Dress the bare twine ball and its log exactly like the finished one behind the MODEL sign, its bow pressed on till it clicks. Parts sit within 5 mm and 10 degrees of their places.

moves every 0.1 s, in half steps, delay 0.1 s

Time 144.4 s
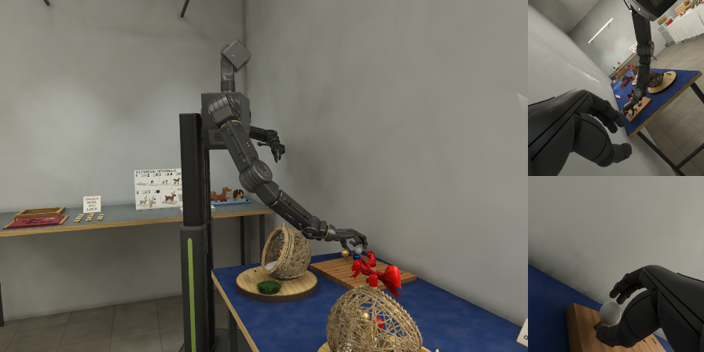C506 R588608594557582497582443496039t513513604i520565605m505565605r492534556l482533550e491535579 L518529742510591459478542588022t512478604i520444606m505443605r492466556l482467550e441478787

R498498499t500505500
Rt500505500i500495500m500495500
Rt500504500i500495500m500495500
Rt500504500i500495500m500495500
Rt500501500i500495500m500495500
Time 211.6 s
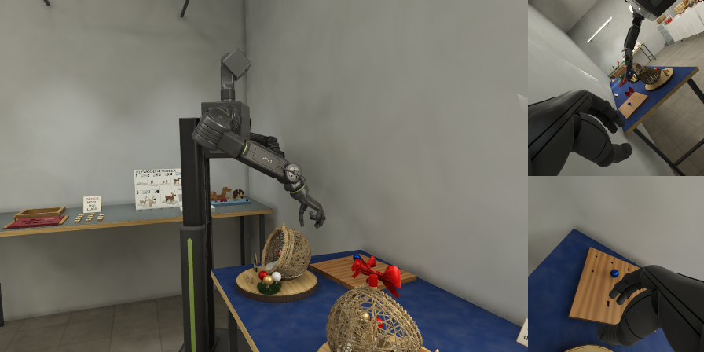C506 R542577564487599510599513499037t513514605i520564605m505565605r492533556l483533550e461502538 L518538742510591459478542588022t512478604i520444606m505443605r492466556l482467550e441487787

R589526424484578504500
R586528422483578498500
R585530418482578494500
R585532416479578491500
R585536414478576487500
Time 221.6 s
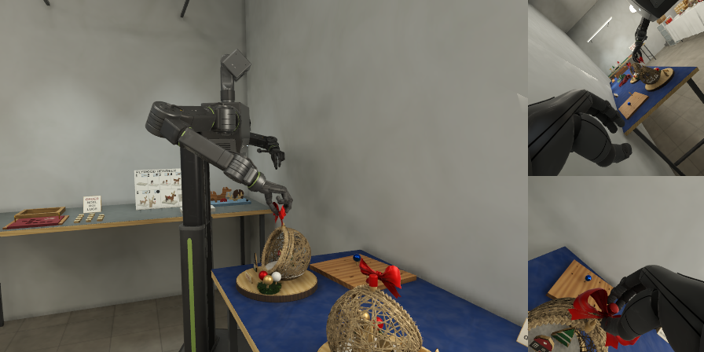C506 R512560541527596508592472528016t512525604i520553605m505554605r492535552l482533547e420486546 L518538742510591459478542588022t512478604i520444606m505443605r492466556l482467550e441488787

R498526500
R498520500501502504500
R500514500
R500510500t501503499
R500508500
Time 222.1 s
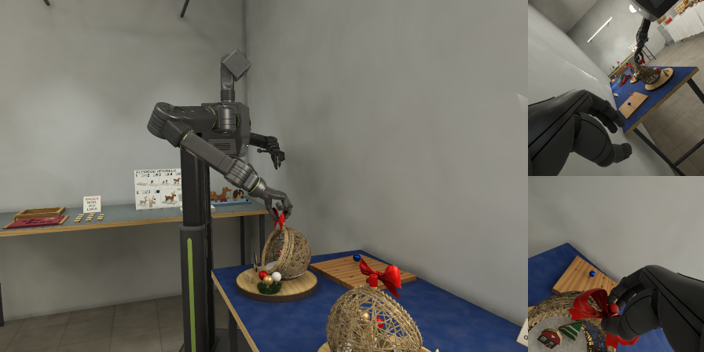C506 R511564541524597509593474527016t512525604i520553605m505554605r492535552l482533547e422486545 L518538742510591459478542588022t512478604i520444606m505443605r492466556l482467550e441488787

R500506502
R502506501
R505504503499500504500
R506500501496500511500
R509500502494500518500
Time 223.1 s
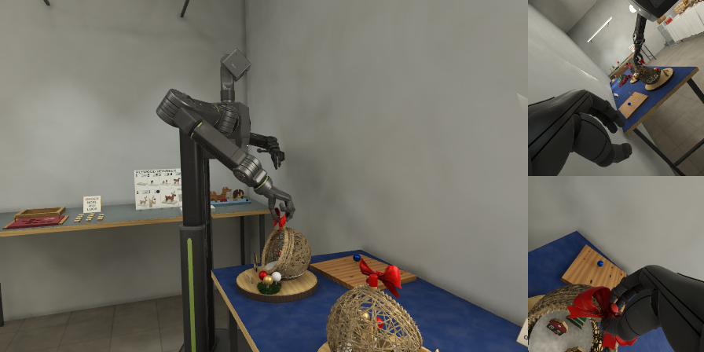C506 R513565541506600503596494528016t513525604i520553605m505553605r492535552l482533547e435474540 L518538742510591459478542588022t512478604i520444606m505443605r492466556l482467550e441488787

Rt500502500
hold
hold
R500500500t500504499
hold
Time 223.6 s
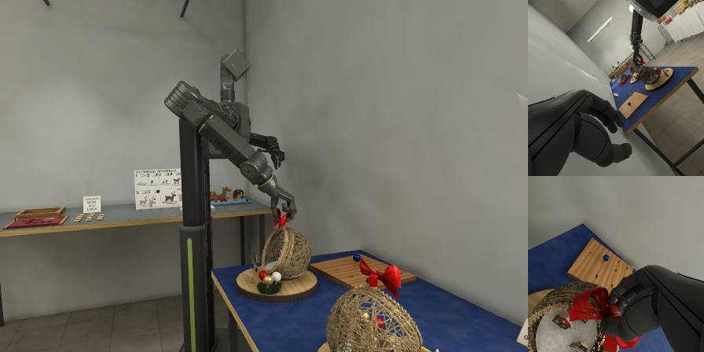C506 R513566542500600501596500528017t513523605i520552605m505553605r492535552l482533547e438471539 L518538742510591459478542588022t512478604i520444606m505443605r492466556l482467550e441488787

hold
Rt500503500i500501500m500501500r500499501l500500501
Rt499500500i500503500m500503500r500499502
Rt500498500i500505500m500505500r500499503l500500501
Rl500500502
hold
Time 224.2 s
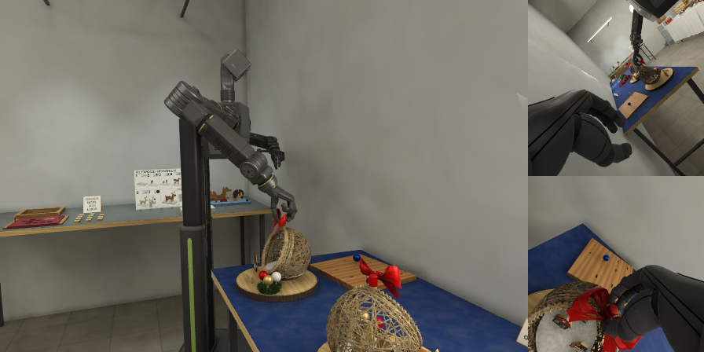C506 R513566542500600501596500528021t513522605i520555605m505556605r492534554l482533548e438471539 L518538742510591459478542588022t512478604i520444606m505443605r492466556l482467550e441488787

hold
hold
hold
hold
R496502499500494500500t500503499
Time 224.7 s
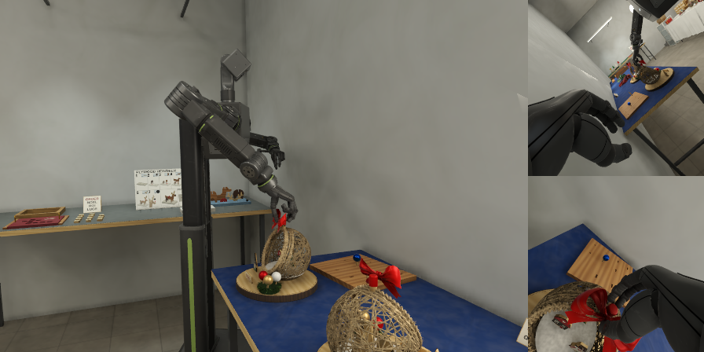C506 R513566542500600501596500528025t513520605i520558605m505558605r492533555l482533550e438471539 L518538742510591459478542588022t512478604i520444606m505443605r492466556l482467550e441488787

R492502500500488500500t500505499i500499500m500499500r500500499l500500499
R492502500500488500500r500501498
Rl500500498
hold
Rr500500499
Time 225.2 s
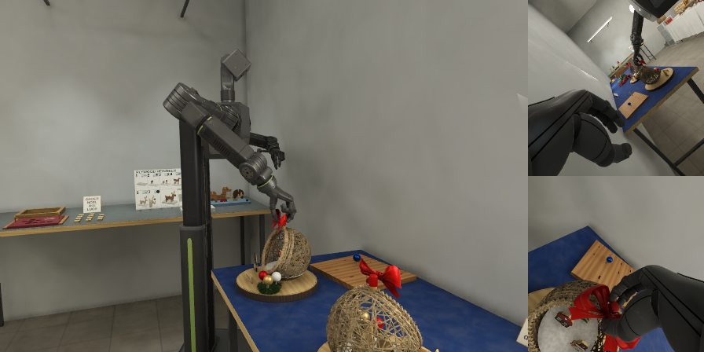C506 R512566542500600501594500533020t513524604i520557605m505557605r492534553l482533548e437473539 L518538742510591459478542588022t512478604i520444606m505443605r492466556l482467550e441488787

hold
hold
hold
Rt500499500
Ri500501500m500501500
hold
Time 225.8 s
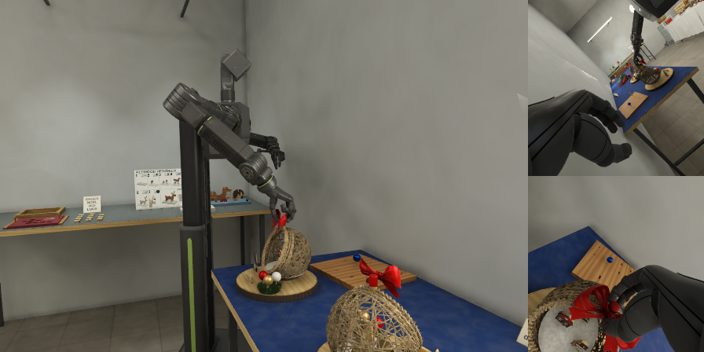C506 R512566542500600501594500533021t513523604i520557605m505558605r492534553l482533548e437473539 L518538742510591459478542588022t512478604i520444606m505443605r492466556l482467550e441488787

hold
Rt500499500r500500501l500500501
Rr500500502
Rt500498500
Rl500500501
hold
Rr500500501
R500496500
R500488500
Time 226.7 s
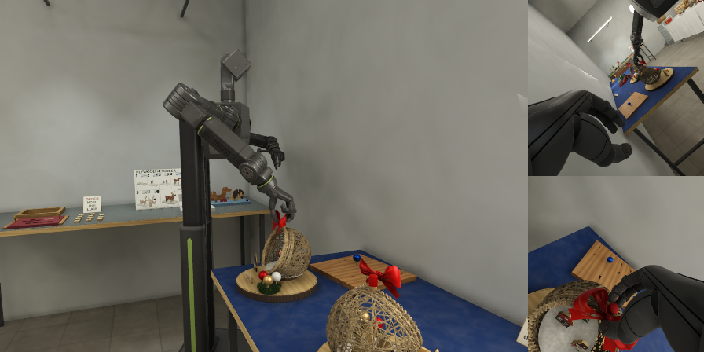C506 R512566542500600501594500533024t513521604i520558605m505558605r492534555l482533549e437473539 L518538742510591459478542588022t512478604i520444606m505443605r492466556l482467550e441488787

R500480502
R502472501500502498500e487488505
R502472501498506499500e487486505
R507480503498512499500
R507490503500512500500
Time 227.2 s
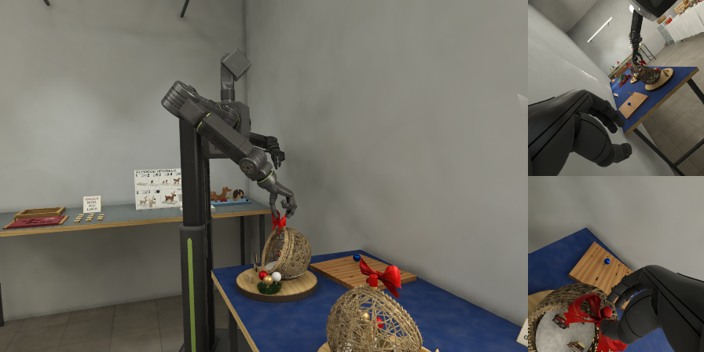C506 R513562542500600500595500531024t513521604i520558605m505558605r492534555l482533549e435470540 L518538742510591459478542588022t512478604i520444606m505443605r492466556l482467550e441487787

hold
R502498501500504500500
hold
hold
hold
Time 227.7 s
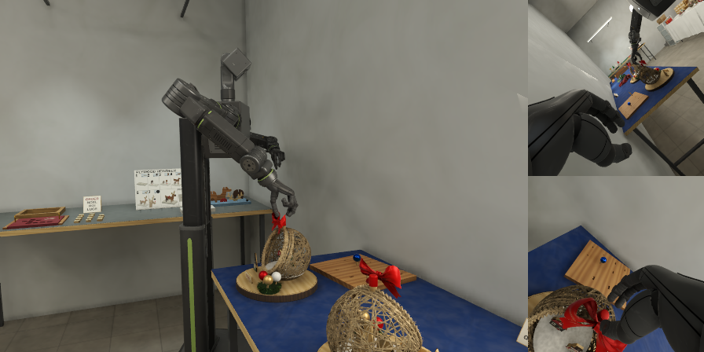C506 R513561542500600500596500527024t513521604i520558605m505558605r492534555l482533549e436469540 L518538742510591459478542588022t512478604i520444606m505443605r492466556l482467550e441487787

hold
Rt500503500i500495500m500495500
hold
Rt500503501i500495500m500495500
Rt500503501i500495500m500495500
Rt500503500i500495500m500495500
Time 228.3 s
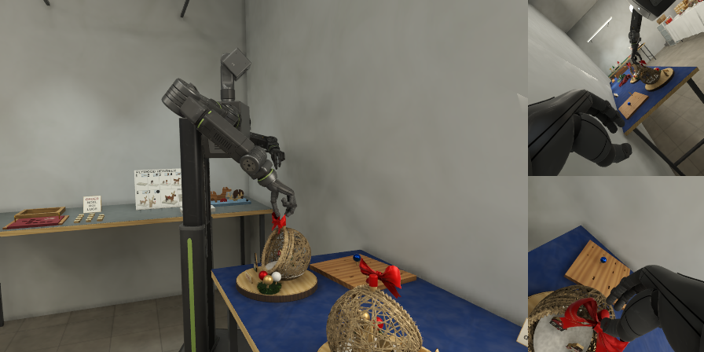C506 R513561542500600500596500527015t513524605i520552605m505552605r492534555l482533549e436469540 L518538742510591459478542588022t512478604i520444606m505443605r492466556l482467550e441487787

Rt500505500i500495500m500495500
Rt500506500
hold
Rt500506498i499497499m500496499r500500499
Rt500501500i499500500m500499500r499500500
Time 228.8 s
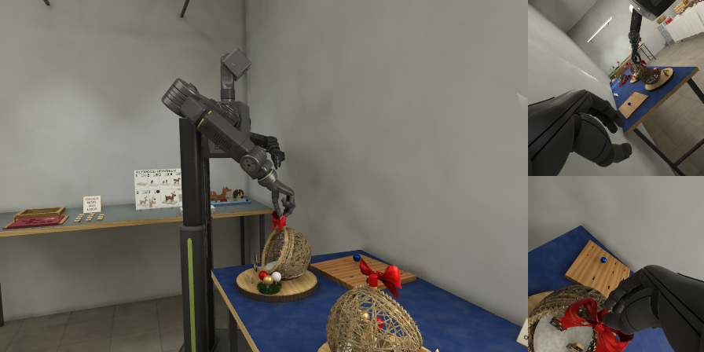C506 R513561542500600500596500527002t513532604i520547605m505547605r492534555l482533549e436469540 L518538742510591459478542588022t512478604i520444606m505443605r492466556l482467550e441487787

R500502500i500501500
R500506500m500502500
R500510500m500501500
R500514500
R500516500
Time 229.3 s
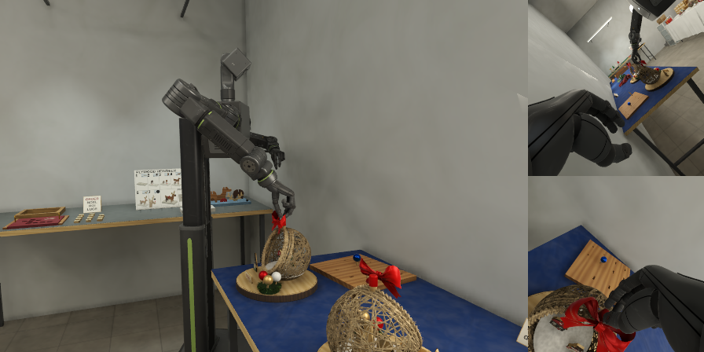C506 R513563542500600500596500527003t513531605i520547605m505547605r491534555l482533550e437470540 L518538742510591459478542588022t512478604i520444606m505443605r492466556l482467550e441487787

R500516500l501500501
R500516500
R498518500
R498520500m500502502
R498524499t500501499
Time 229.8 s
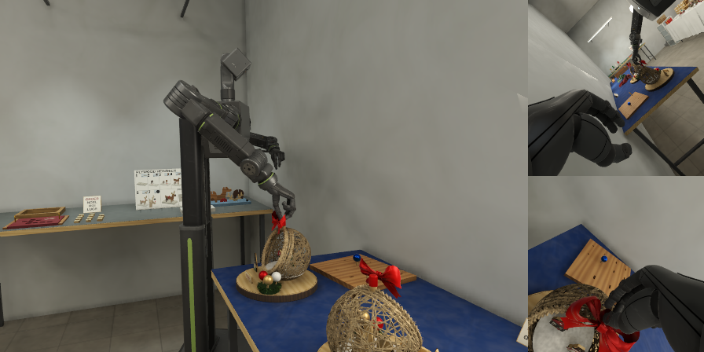C506 R514564542501600499596499527003t512531605i520547605m505545603r491534556l482533550e438471539 L518538743510591459478542588022t512478604i520444606m505443605r492466556l482467550e441487787

R498526499m501503503
R496522499m501504504
R501502496500500500500t500503499i500499500m500504503
Rt501508498i499497499m500502502r500500499l500500499
Rt501512496i499495498m500499500r500500497l500500498
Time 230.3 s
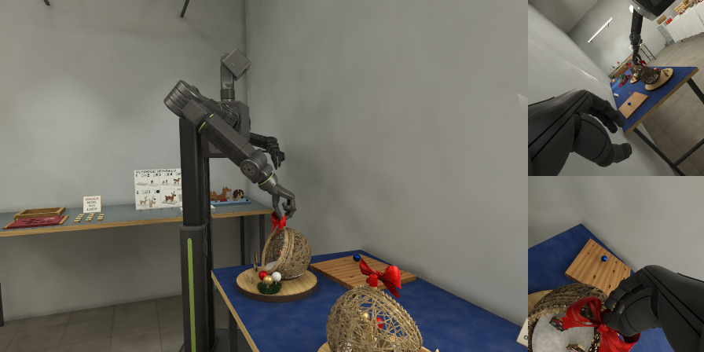C506 R514564542501600499596499527002t513531604i520546605m505545603r491534555l482533550e438471539 L518538742510591459478542588022t512478604i520444606m505443605r492466556l482467550e441487787

Rt501513496i499495498
Rl501500498
Rr500500498l501500498
R504502499t500508497i499497499r500500498
R504490499t500506498i499498499m500501501r500500498l500500498
R504480499t500505498m500502501r500500498l500500498
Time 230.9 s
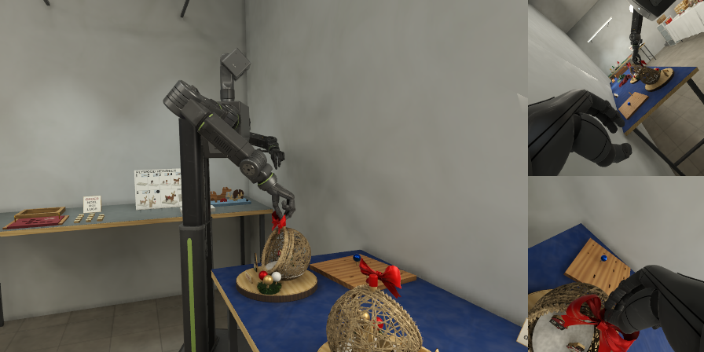C506 R513564542501600499596499527000t513534604i519545605m505544603r491534552l482533547e438471539 L517538742510591459478542588022t512478604i520444606m505443605r492466556l482467550e441487787

R504478499t500504499i500499500r500500498
Rt500495502i501502501m500502502r500500502l500500502
Ri501502501
Rt500496501
Rr500500502l500500501
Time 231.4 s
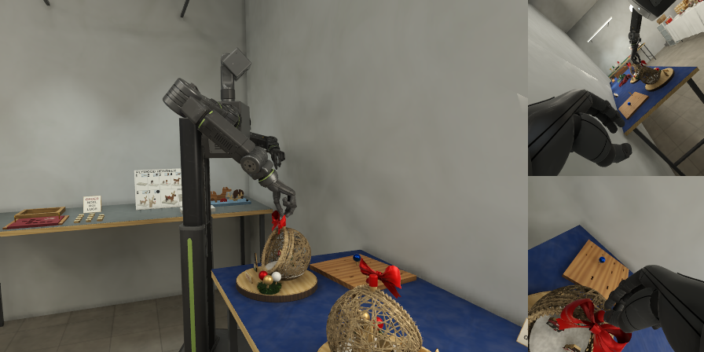C506 R514561542501600499596499527002t513532605i520547605m505547605r491534552l482533547e437469540 L518538742510591459478542588022t512478604i520444606m505443605r492466556l482467550e441487787

Rl500500501
Rt500496500i500504500m500504500r500500502l500500501
R500498500t500491500i500509500m500509500r500500502l500500501
R498496500t500487500i500513500m500513500l501500501
R494496499500496500500
R490500500502494500500l501500501
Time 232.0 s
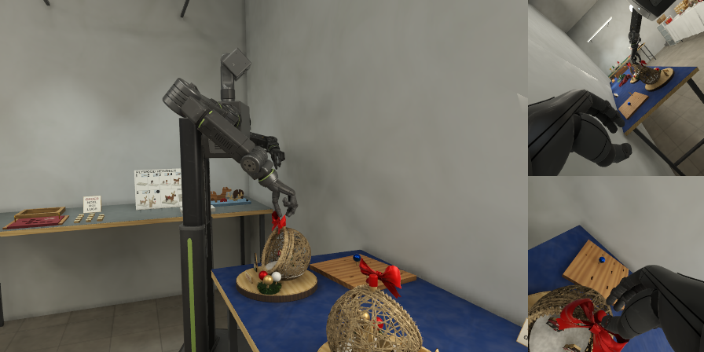C506 R514561542501600499596499527022t513522604i520557605m505557605r492534555l482533549e436469540 L518538742510591459478542588022t512478604i520444606m505443605r492466556l482467550e441487787

R488504501502494500500l500500501
R490510500504494499500
R492516500
R496522499
R498524500
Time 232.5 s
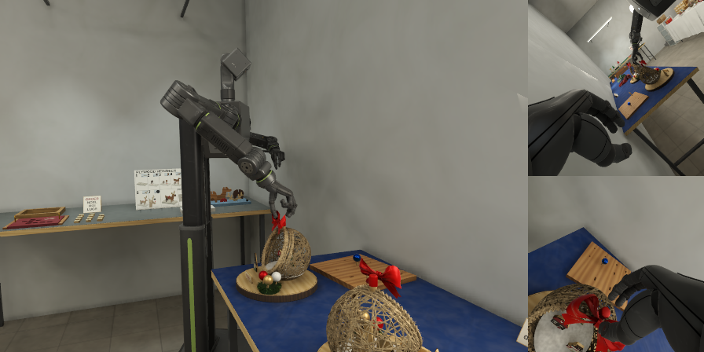C506 R512563542501600501595498531030t513518604i520561605m505561605r492534556l482533550e435472540 L518538742510591459478542588022t512478604i520444606m505443605r492466556l482467550e441487787

R500522500
R500516500
R500512500
hold
hold
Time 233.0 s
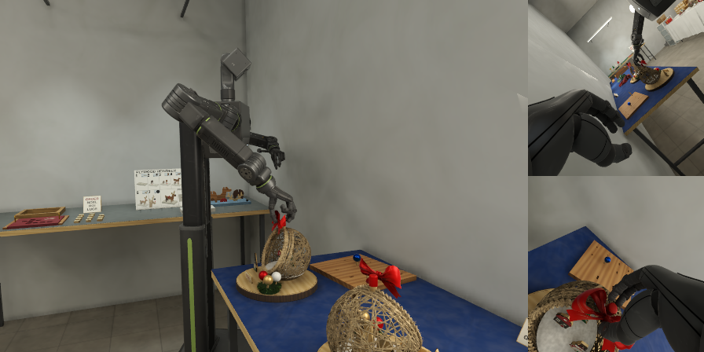C506 R512566542501600501595498531030t513518604i520561605m505561605r492534556l482533550e436474539 L518538742510591459478542588022t512478604i520444606m505443605r492466556l482467550e441487787

hold
hold
Rt500504500i500496500m500496500
Rt500505500i500495500m500495500
Rt500505500i500495500m500495500
Rt500504500i500495500m500495500
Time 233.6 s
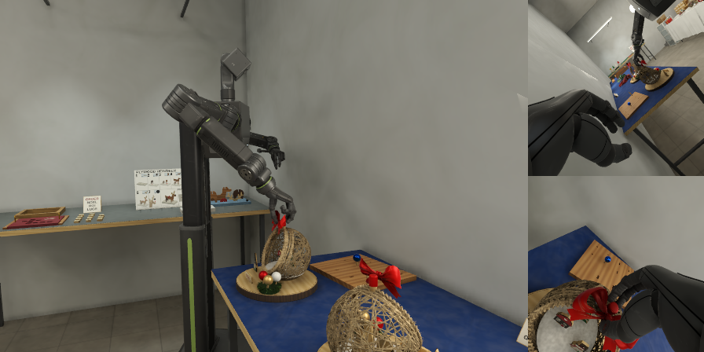C506 R512567542502600501595498531021t513523604i520556605m505556606r492534556l482533550e436474539 L518538742510591459478542588022t512478604i520444606m505443605r492466556l482467550e441487787

Rt500504500i500495500m500494500
Rt500501500i500499500m500499500
Rt500502499m500499499r500500499l500500499
R498498500i499500499r500500498l500500498
R498496500
R498492500r500501498
Ri500498500
Rm500498499
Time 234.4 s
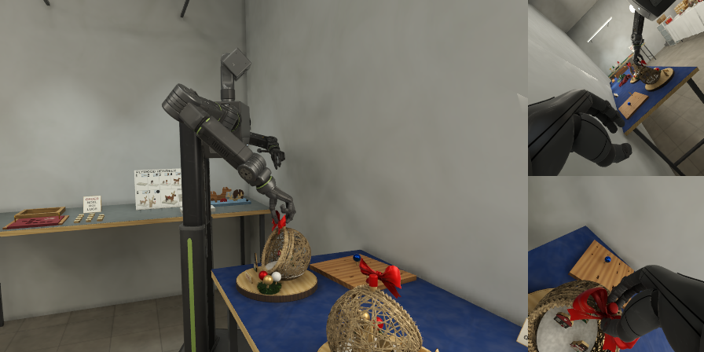C506 R512566542501600501595498531019t513524604i520555605m505555606r492534553l482533548e436473539 L518538742510591459478542588022t512478604i520444606m505443605r492466556l482467550e441487787

Rl501500499
Rt500502500
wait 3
Rm500498499
hold
R499496502
hold
hold
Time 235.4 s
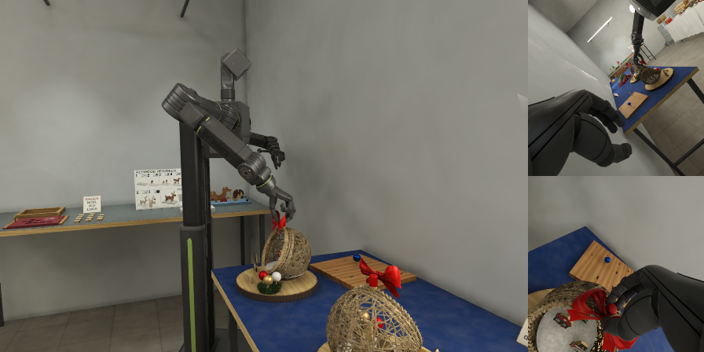C506 R512566542501600501595498531017t513525604i520555606m505555605r492535553l482533547e436473540 L518538742510591459478542588022t512478604i520444606m505443605r492466556l482467550e441487787

R498498500
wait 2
R498500500
R498502500t500501500i500499500m500499500
Rt500499500i500501500m500501500
hold
Rt500497500i500502500m500502500
Rt500497500i500503500m500502500
R500496500t500496500i500504500m500504500
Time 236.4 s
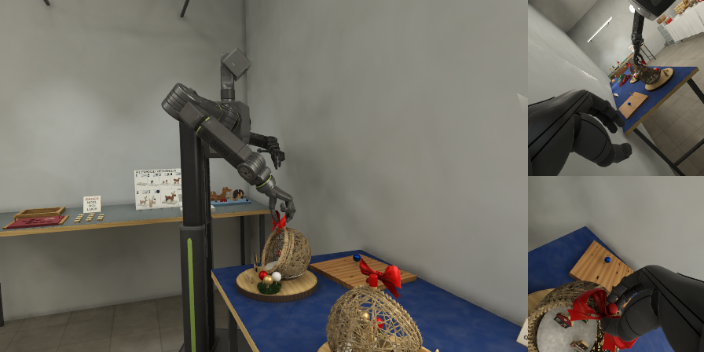C506 R512566542502600501595498531020t513524604i520556606m505556605r492535553l482533547e436473539 L518538742510591459478542588022t512478604i520444606m505443605r492466556l482467550e441487787

R500490502t500495500i500506500m500506500r500500501l500500501
R500474500t500495500i500504500m500504500r500500502
R496456501l500500501
R486434503l500500501
R472416504r500499501l500500501e450454530
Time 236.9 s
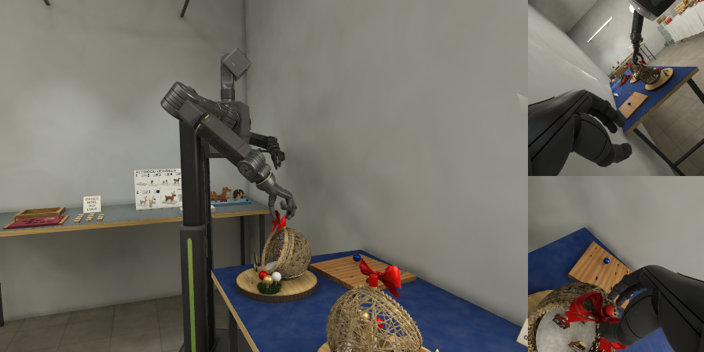C506 R512562542502600501595498531032t513517604i520562606m505562605r492534554l482533548e433470541 L518538742510591459478542588022t512478604i520444606m505443605r492466556l482467550e441487787

R454408507l500500501e430452541
R440408508l500500501e418454552
R440424508e426464550
R448444506e441474545
R468466503e464486529
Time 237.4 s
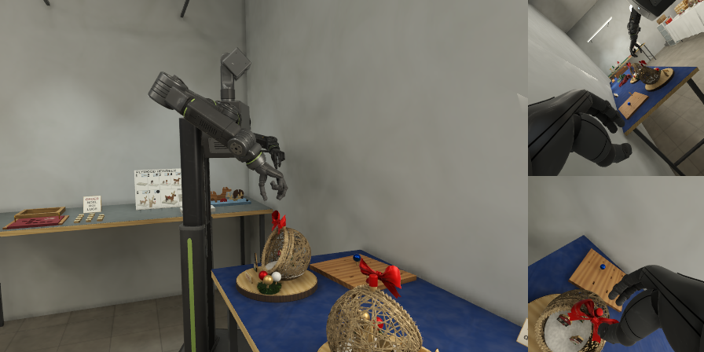C506 R503545543502600500595498531033t513517604i520562606m505562605r492534555l482533550e420461550 L518538742510591459478542588022t512478604i520444606m505443605r492466556l482467550e441487787

Re481494515
R496494501500500502500
hold
R500500500
hold
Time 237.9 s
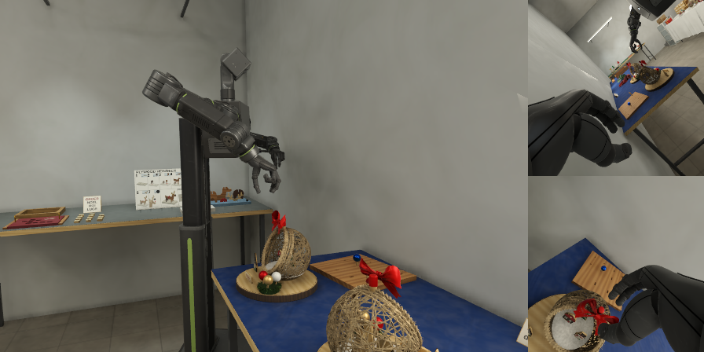C506 R500542543501600501595499531033t513517604i520562606m505562605r492534555l482533550e418460551 L518538742510591459478542588022t512478604i520444606m505443605r492466556l482467550e441487787

hold
hold
hold
hold
hold
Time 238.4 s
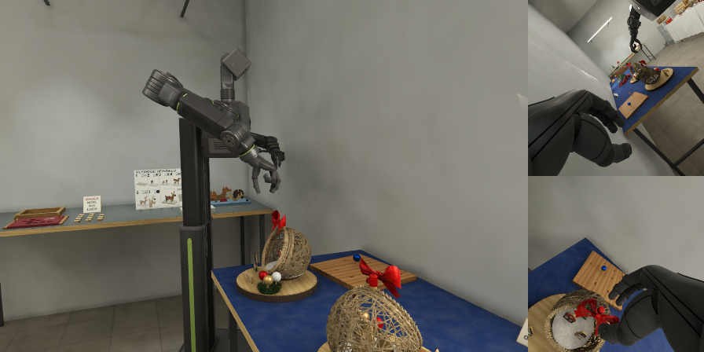C506 R499542543501600501595499531033t513517604i520562606m505562605r492534555l482533550e418460551 L518538742510591459478542588022t512478604i520444606m505443605r492466556l482467550e441487787

hold
hold
hold
hold
hold
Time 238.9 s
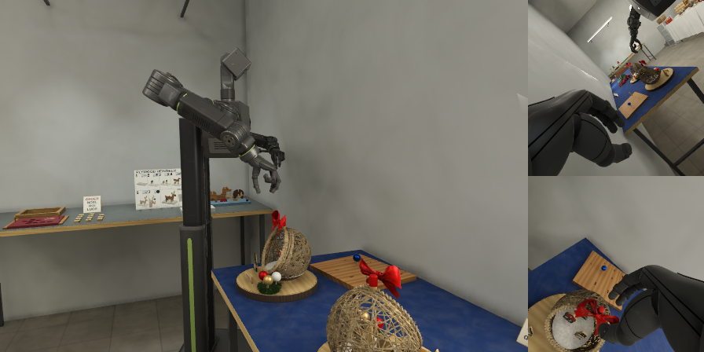C506 R500542543501600501595499531033t513517604i520562606m505562605r492534555l482533550e418460551 L518538742510591459478542588022t512478604i520444606m505443605r492466556l482467550e441487787

done
